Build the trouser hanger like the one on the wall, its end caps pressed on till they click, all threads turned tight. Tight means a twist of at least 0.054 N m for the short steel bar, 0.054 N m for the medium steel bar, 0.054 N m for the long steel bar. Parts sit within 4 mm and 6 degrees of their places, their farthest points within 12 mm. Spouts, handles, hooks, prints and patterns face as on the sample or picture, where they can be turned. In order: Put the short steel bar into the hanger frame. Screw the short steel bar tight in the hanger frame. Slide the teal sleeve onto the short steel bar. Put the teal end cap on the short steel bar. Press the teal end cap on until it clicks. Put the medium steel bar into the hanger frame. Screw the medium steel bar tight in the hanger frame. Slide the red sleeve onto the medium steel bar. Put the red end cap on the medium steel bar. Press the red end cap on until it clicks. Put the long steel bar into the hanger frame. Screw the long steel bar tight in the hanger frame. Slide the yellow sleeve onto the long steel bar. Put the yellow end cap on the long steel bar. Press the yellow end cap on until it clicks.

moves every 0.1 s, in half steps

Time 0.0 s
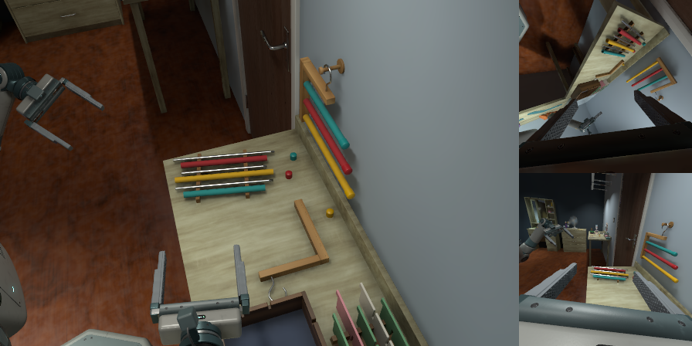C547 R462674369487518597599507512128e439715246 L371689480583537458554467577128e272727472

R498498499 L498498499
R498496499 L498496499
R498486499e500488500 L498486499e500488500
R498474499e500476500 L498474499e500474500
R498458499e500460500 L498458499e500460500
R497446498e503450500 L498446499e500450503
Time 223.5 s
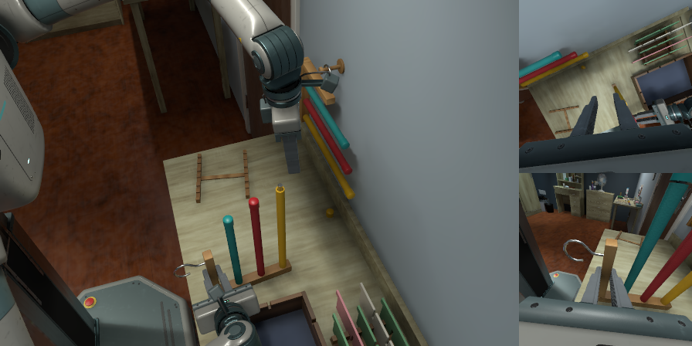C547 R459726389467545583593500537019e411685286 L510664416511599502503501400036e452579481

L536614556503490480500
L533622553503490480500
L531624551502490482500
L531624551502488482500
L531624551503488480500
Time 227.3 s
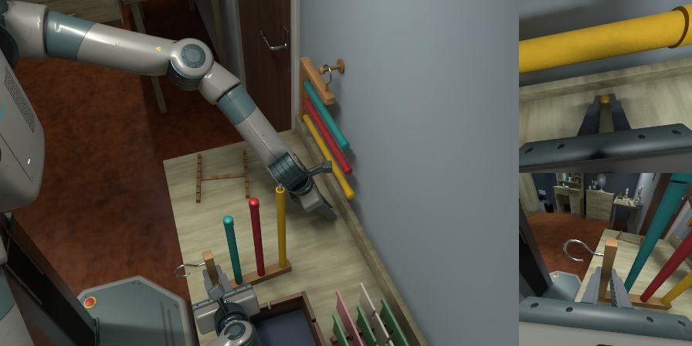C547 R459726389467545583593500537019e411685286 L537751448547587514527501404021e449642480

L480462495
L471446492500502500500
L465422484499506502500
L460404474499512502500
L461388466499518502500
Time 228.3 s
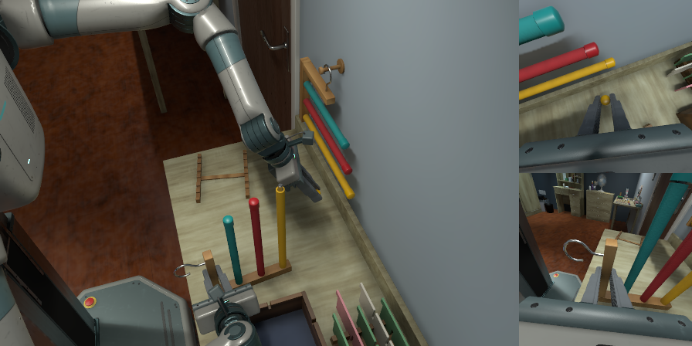C547 R459726389467545583593500537019e411685286 L525713435549587503506501400021e453610495

L463370447499530502500
L463370447500530500500
L464372450500528500500e490402505
L464372450500528500500
L464372450499528502500
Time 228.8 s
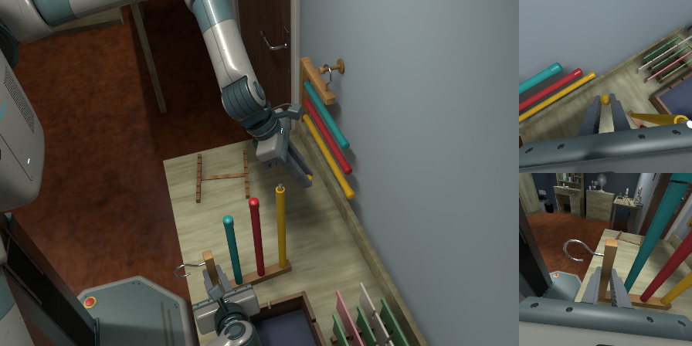C547 R459726389467545583593500537019e411685286 L518687424549587493485501401021e451590498

L462372449499530502500
L460376449500528500500
L457384445500526500500
L454406442500522500500
L451428439500518500500
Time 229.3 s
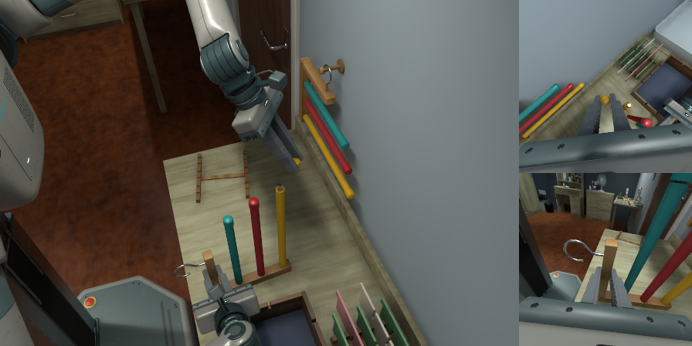C547 R459726389467545583593500537019e411685286 L510662413546587484466501406021e447573497

L452458443
L459480454e501482471
L470500471e504494476
L480508483e503500484
hold
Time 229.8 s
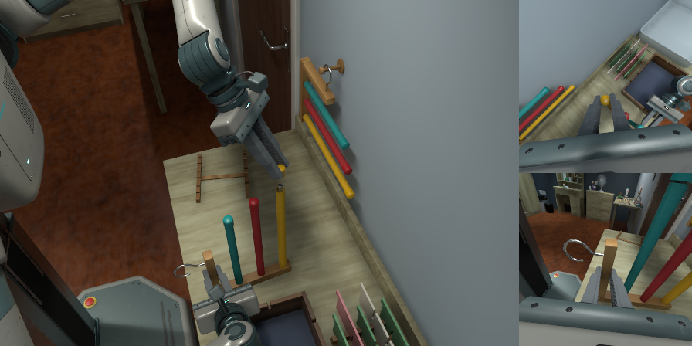C547 R459726389467545583593500537019e411685286 L502657404546587482461501408021e447568492

L496506499
L497502501
hold
hold
L497506501
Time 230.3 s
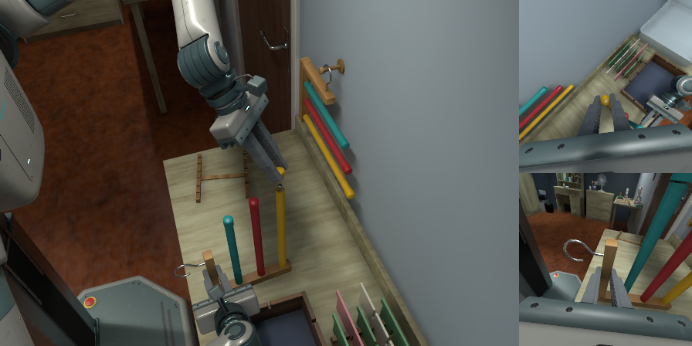C547 R459726389467545583593500537019e411685286 L502658403546587482461501408021e447569492

L497514501
L497522501
L497526501
L497528501
L497526501
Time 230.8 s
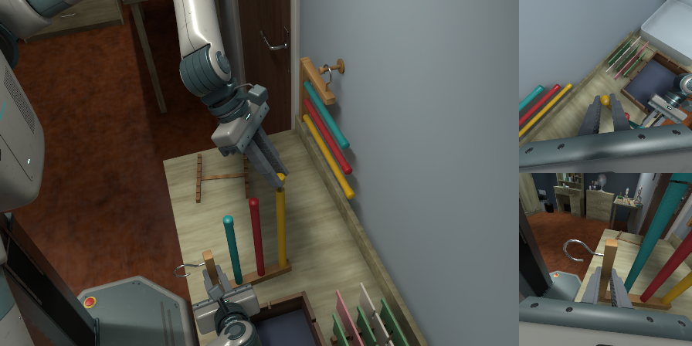C547 R459726389467545583593500537019e411685286 L502664403546587482461501408021e448572491

L497522501
L497518501
L497514501
L497512501
hold
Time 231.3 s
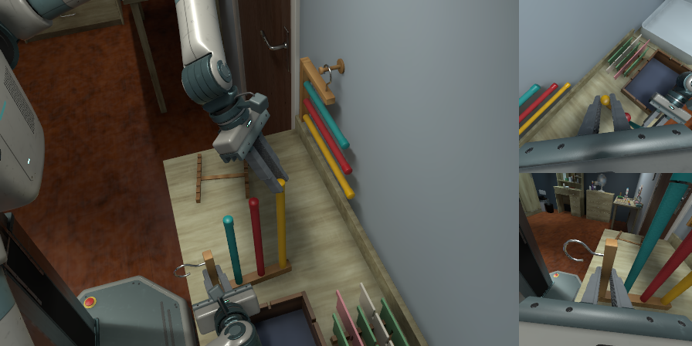C547 R459726389467545583593500537019e411685286 L502667403546587482461501408021e449575491

hold
hold
L497502503500500500510
L497502503499500502509
hold
hold
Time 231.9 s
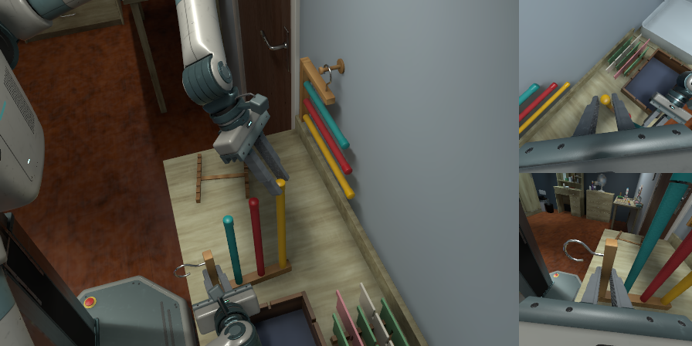C547 R459726389467545583593500537019e411685286 L502668404545587482461501408030e450575491

hold
L497496501503500505500
L497494501504500512500
L499490502509500522500
L497488503514500532500
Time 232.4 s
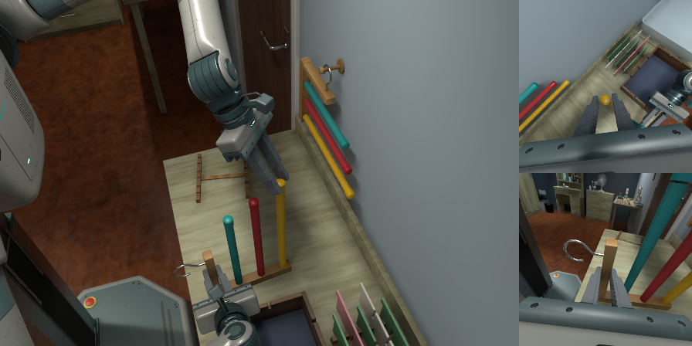C547 R459726389467545583593500537019e411685286 L502667404540590484461500408030e450575489

L497484503517500537500
L496482501517500542500
L496482501517500542500
L493482502516500541500
L493484502514500534500
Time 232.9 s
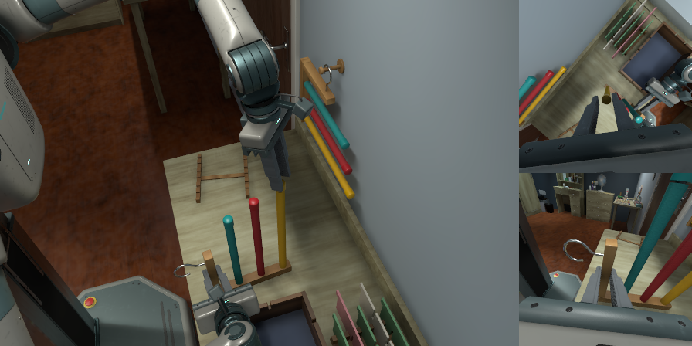C547 R459726389467545583593500537019e411685286 L502664404512599495461500408030e452577478

L493488502511500525500
L495492503506500515500
hold
hold
L497498503500500500470
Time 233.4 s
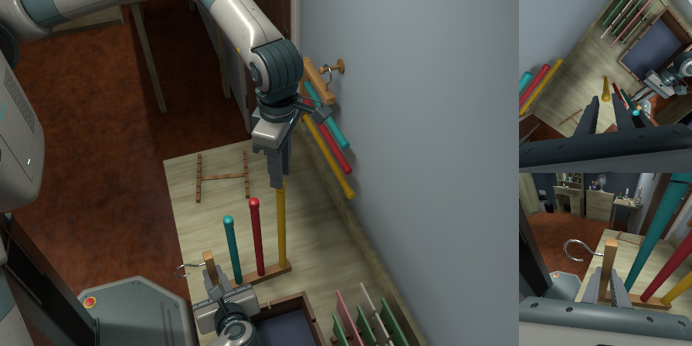C547 R459726389467545583593500537019e411685286 L502663404500600500461500408030e453579473

L497498501
hold
hold
hold
L497502501
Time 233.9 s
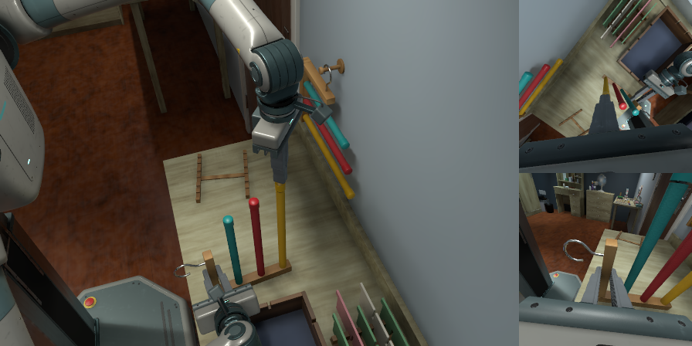C547 R459726389467545583593500537019e411685286 L502663404500600500461500408000e453579473

L497504503
L497510501
L497512501
L497514501
L495516503e503506492
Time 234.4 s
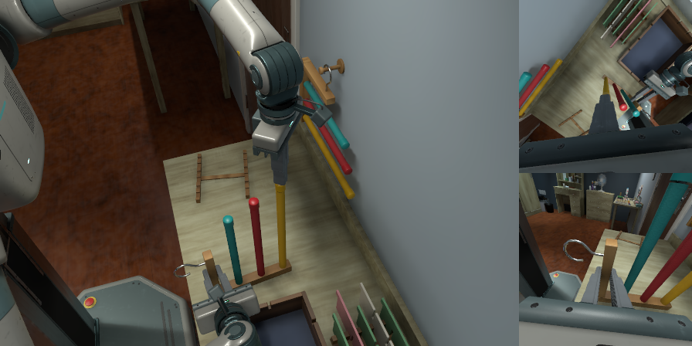C547 R459726389467545583593500537019e411685286 L502664404500600500461500408000e453580473

L495522503
L496528501
L497530501
L497532501
hold
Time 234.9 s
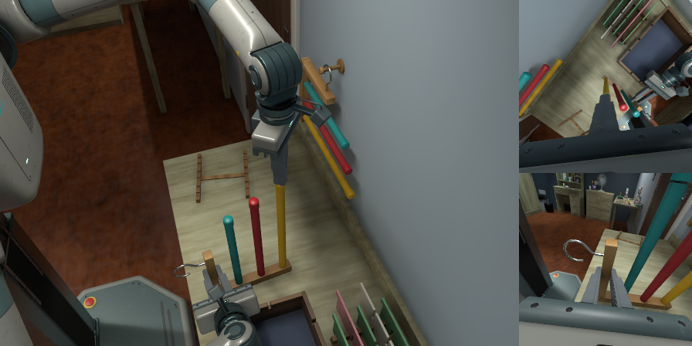C547 R459726389467545583593500537019e411685287 L502664404501600500461500408000e453580472

hold
L496524501
L495516502
L495498502
L494476506
L490456518
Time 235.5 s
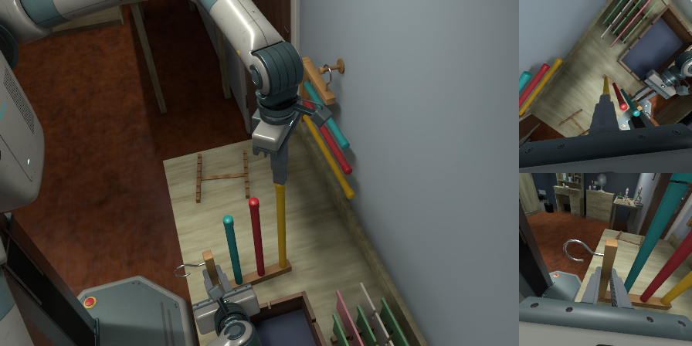C547 R459726389467544583593500537019e411685286 L502663404500600500461500408000e453580472

L483436532
L472440556501498498500
R497498503 L464456576501496498540
R500498506496496499500 L458476600499492496540e473464599
R505496510494494498500 L451492614499488496540e466468613
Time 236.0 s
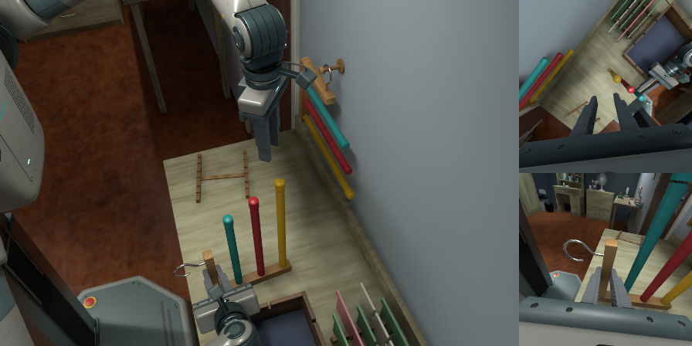C547 R459726389467545583593500537019e411685286 L496654418502600500464501407046e449571486

R513494517489488496500 L447504624501482492523e457470621
R521492526484482492500 L446512627499478489500e451476621
R528490535479474488500 L446516627500474487500e445480619
R533490541475470485500 L446516629500470487500e440484615
R534492543475468481500 L445516629500470487500e435486611
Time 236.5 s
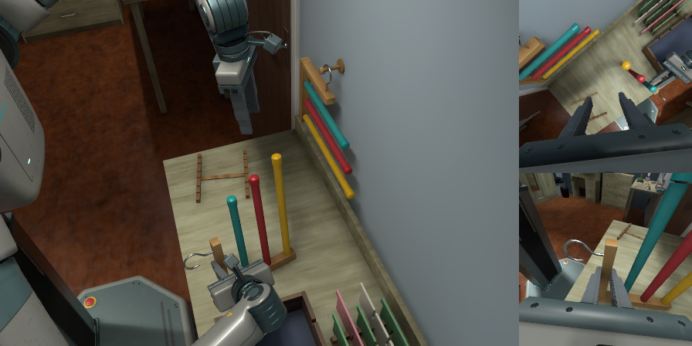C547 R465725395457559569586502552019e425684293 L485657445511599501481503402060e438565512

R533492541474468476500 L444516629500470487500e431492610
R531496538477468473500 L444516629500470487500e426494606
R530498536477468473500 L444516627498468487500e421500602
R529502533479468474500 L444516627499468485500
R527504532479468474500 L444516627501468485500
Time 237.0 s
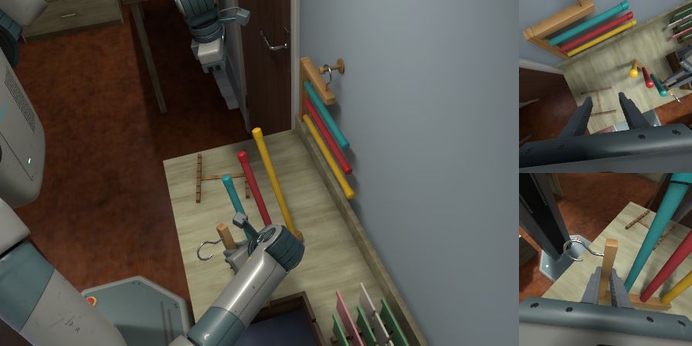C547 R471726403455577545571501570019e443681308 L475661471521598504504503400060e422563535

R526508528480468472500 L444516629501470485500
R525510525481468470500 L446516629500470487500e404524590
R526510522482468471500 L447516626500470487500e399528586
R525510519485468470500 L449516620500470487500
R526512515485468470500 L454514603502474488500e410554573
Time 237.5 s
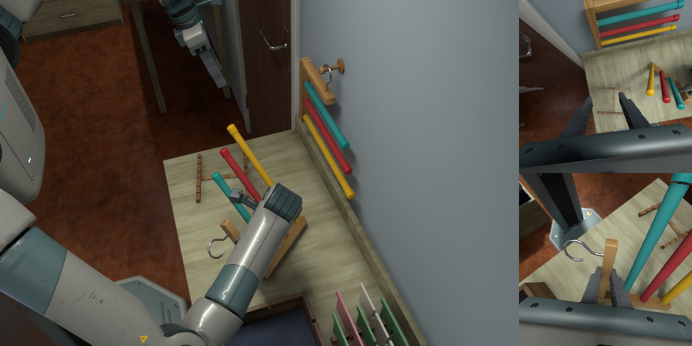C547 R477729408464591522553500585019e455678321 L464664498529595509526501403060e400568554

R528514512488468468500 L462510586501478490500e420558562
R527516509488468468500 L472506562500484494500
R528518505490468467500 L482504540501490496500
R529520501492468468500 L489500520
R532520500494466468500
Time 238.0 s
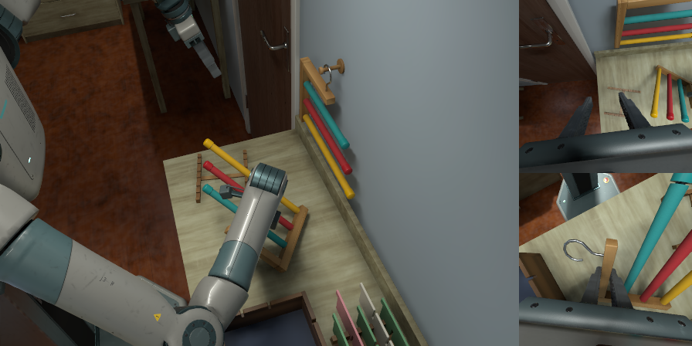C547 R483733409483598505531500595019e460675328 L460666509532594512534500406060e387576564

R533522496494468468500
R535520495494468466500
R538522494497468465500
R539524492499466466500
R541524491501468466500
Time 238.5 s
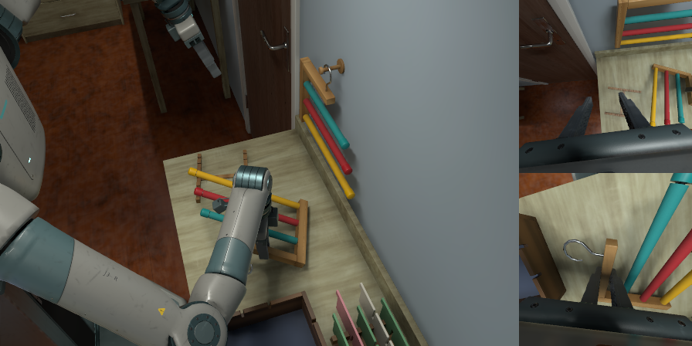C547 R491739408507600499507501600019e461673328 L459666509532594512534501406060e387576564

R541524491502470469500
R541524491504472470500
R539524490505474472500
R539524490505474474500
R537522491506476477500
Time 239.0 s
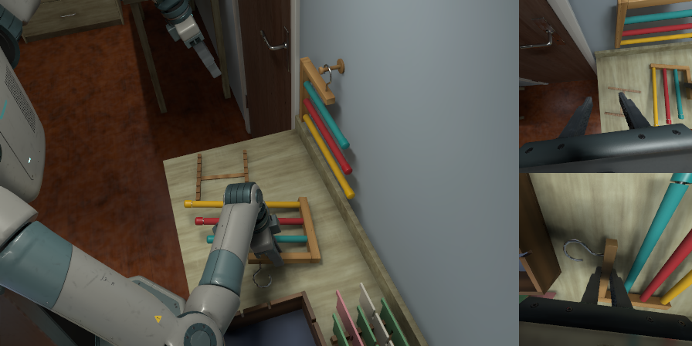C547 R500745407528596503487501599019e460673323 L460666509532594512534501406060e387576564

R537522489506478477500e485504476
R537522491507478479500e483506475
R536520493506480481500
R532516494508482484500
R523512495506488487500
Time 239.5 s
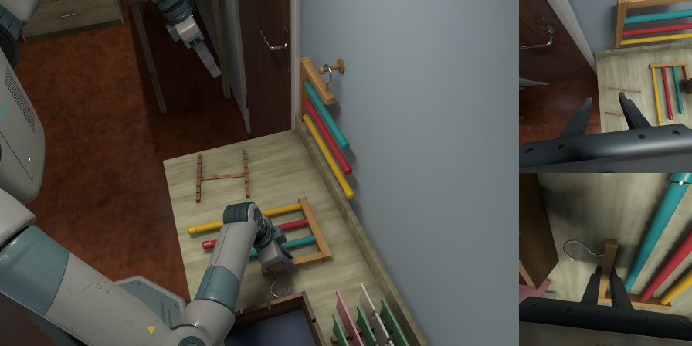C547 R508750405541591511472500596019e457674318 L460666509532594512534501406060e387576564

R514508496505492491500
R507502498
hold
hold
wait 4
L497498495
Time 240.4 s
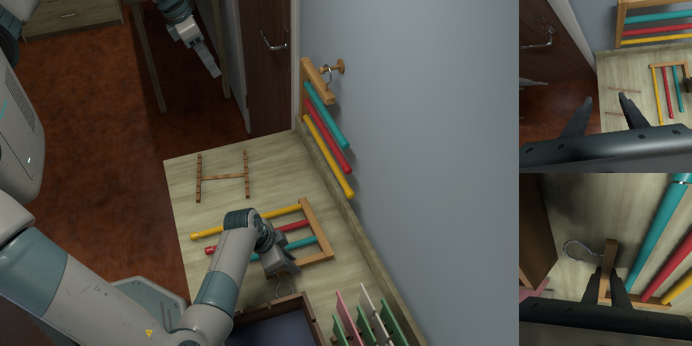C547 R510751405543589514470500595019e456674316 L460666509532594512534501406060e387576564

hold
hold
hold
hold
R499498497500500500521
hold
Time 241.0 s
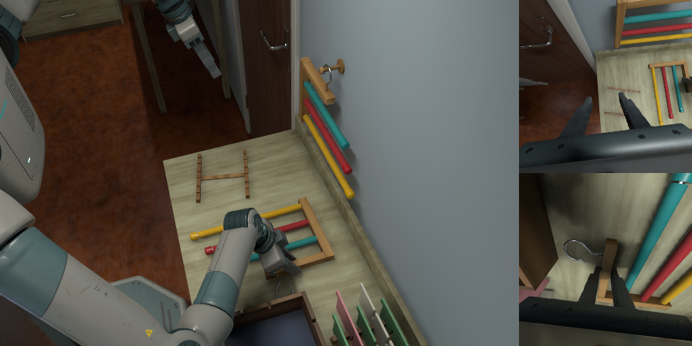C547 R510751405543589513470500595038e456674316 L459666509532594512534501406060e387576564

hold
hold
R496496499
R494490498
R489476496 L498498499
R481460494
